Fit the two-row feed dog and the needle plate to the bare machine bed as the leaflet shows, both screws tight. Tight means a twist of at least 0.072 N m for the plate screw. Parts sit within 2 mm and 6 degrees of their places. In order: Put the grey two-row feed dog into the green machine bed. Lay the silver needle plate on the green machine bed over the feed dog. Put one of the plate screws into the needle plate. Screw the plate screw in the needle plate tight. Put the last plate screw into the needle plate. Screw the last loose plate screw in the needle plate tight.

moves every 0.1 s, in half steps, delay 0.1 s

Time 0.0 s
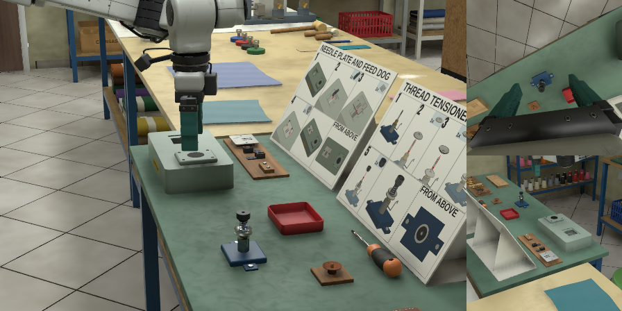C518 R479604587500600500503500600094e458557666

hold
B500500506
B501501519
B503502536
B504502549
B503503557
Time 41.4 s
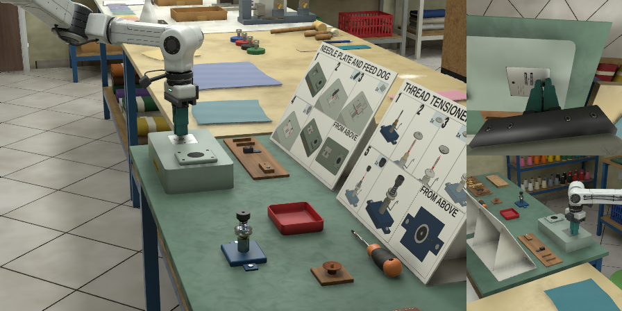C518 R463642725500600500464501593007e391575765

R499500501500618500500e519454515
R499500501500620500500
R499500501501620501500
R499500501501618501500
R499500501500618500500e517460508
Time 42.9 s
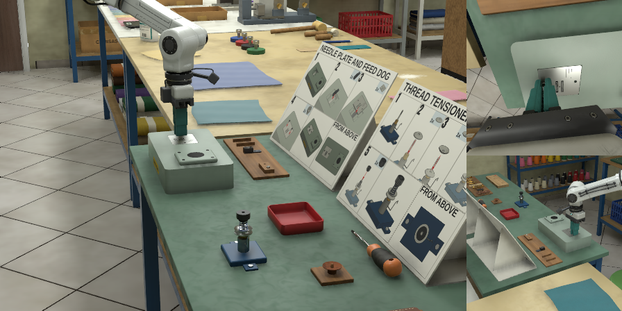C518 R463642724500600499525499403007e403548770

hold
R500500500500500500500
hold
hold
hold
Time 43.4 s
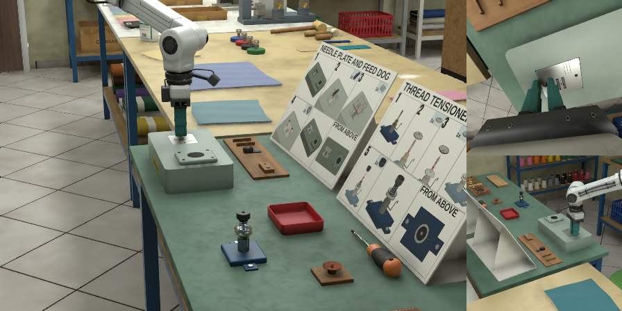C518 R463642725500600500512500401017e404547770

hold
R499498499500464500500
R499498499500424500500e494512500
R500500500500400500500
R500500500501388499500
R500500500501382499500e487526499
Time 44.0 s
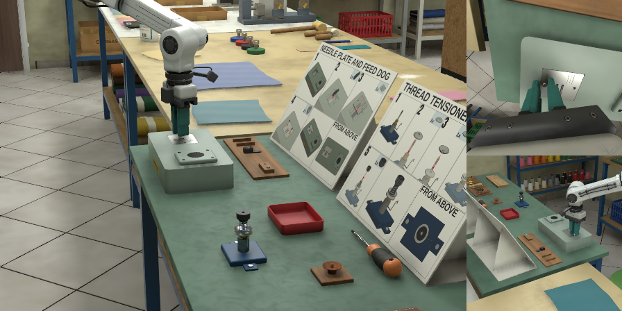C518 R463642725500600500564500423017e403550770

R500500500500380500500
R500500500500380500500
R499500499501380499500e486528498
R499500499501382499500
R500498500500382500500
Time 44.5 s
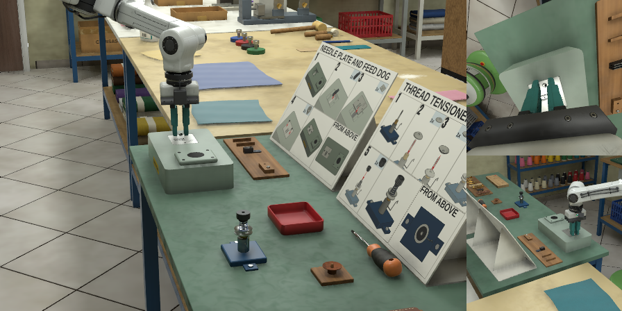C518 R463642725500600500597500523017e398558769

R499500499500380500500e486536492
R500500500500380500500
R501500499500380500500
R500500500501380501500e487538488
R500500500501382501500
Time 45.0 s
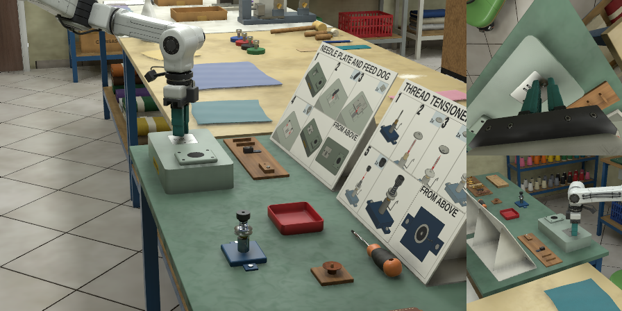C518 R463642725500600500523500597017e394568767

R500498500501382499500
R499500499501380499500e484542482
R499500499500380500500
R500500500500382500500
R500500500500382500500e487546473
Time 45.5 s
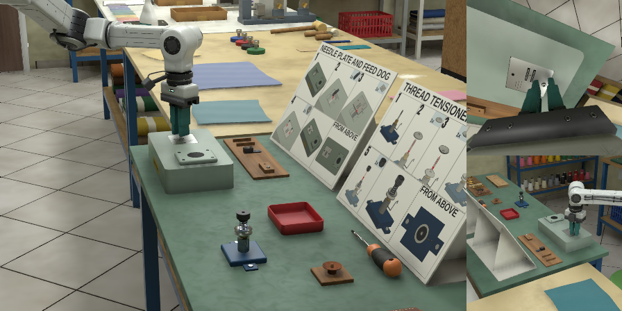C518 R463642725500600500423500564017e390579762

R500500500503380500500
R500500500503380500500
R499498499500382500500e488550464
R499498499500384500500
R500500500501392499500e493542463
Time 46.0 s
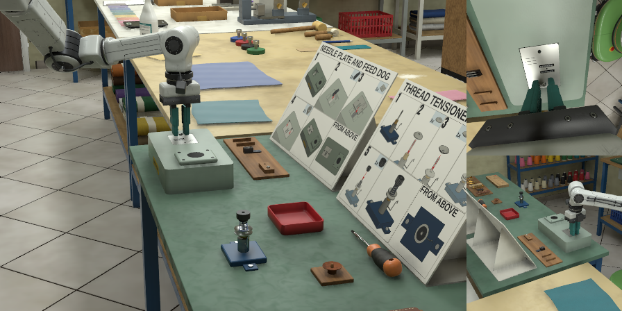C518 R463641725500600500408500460017e386593754

R501500499501410499483
R500500500500448500500
R499500499500482500500
hold
hold
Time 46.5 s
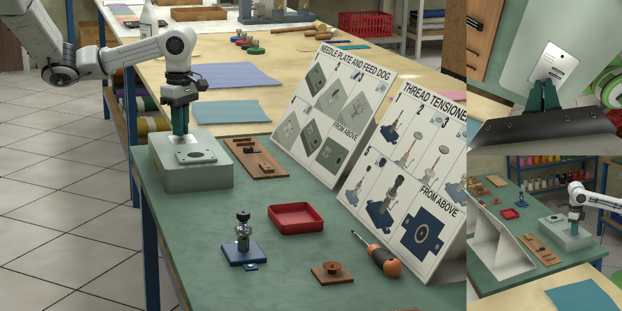C518 R463642725500600500442500418008e385600746

hold
R500500500501506501500
R500500500501536501500
R500500500500572500500e505466532
R500500500500600500500
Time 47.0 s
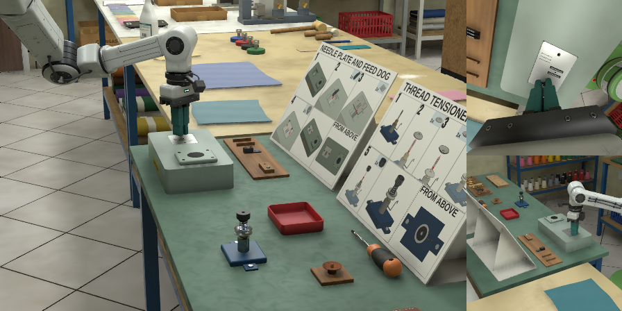C518 R463642725500600500428500430008e385599748

R500500500500612500500
R500500500499618501500e511448541
R500500500499620501500
R500500500500620500500e516446535
R499500499500618500500
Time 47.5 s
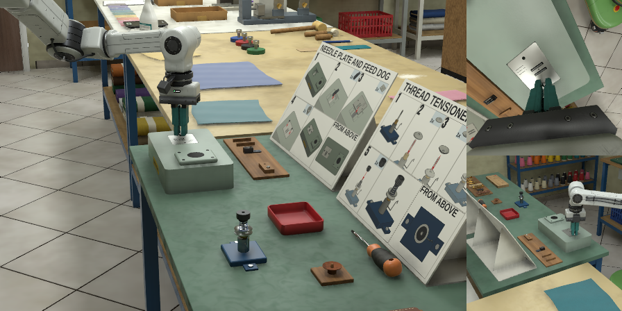C518 R463642725500600500404500529008e388586758

R499500499501618501500
R497500500501620501500e519450524
R497500500500620500500
R499500501500620503500
R499500501500618503500e520454516
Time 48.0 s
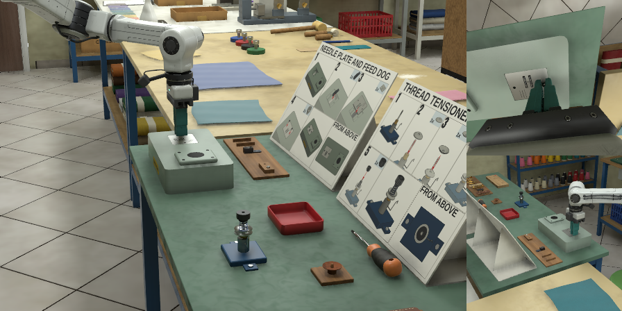C518 R464642725501600500483501599008e392574765

R499500501501618501500
R499500501500620500500
R499500501500620500500e516460509
R499500501500620500500
R499500501503618500500
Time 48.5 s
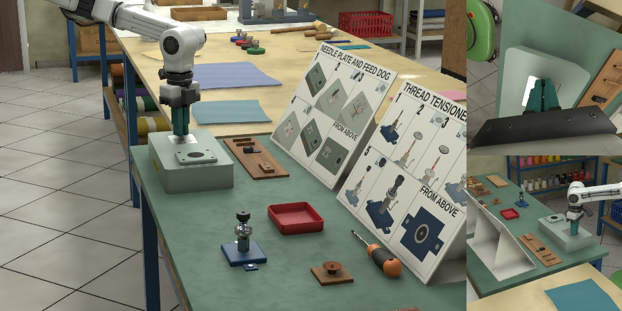C518 R463642724500600499581500559008e396563768

R499500504503618500500e517464505
R500500503500620500500
R500500503500620500500
R500500503501620501500e518468501
R500498503503618500500
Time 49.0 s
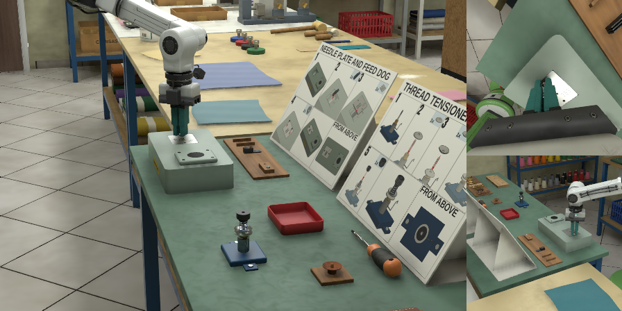C518 R463642724500600499589500454008e400554770

R500498503501616499500
R500498503500608500500e511476500
R500498503500590500514
R500498503500554500509
hold
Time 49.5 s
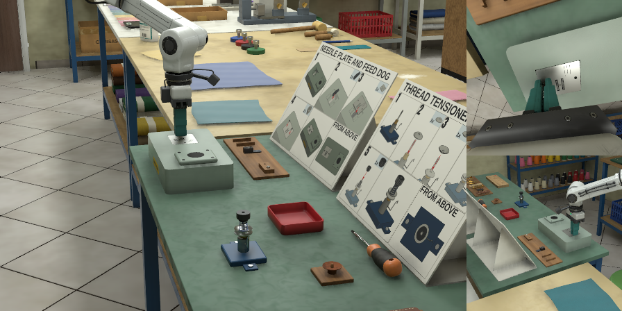C518 R463642724500600499515499401008e404547770

hold
hold
hold
R501500499
hold
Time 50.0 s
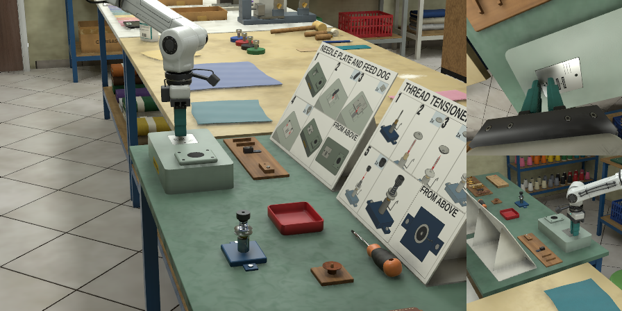C518 R463642725500600500512500401017e404547770

hold
hold
R500500500500464500500
R500500500500424500500e493510502
R499500501500400500500
R500498500501388499500
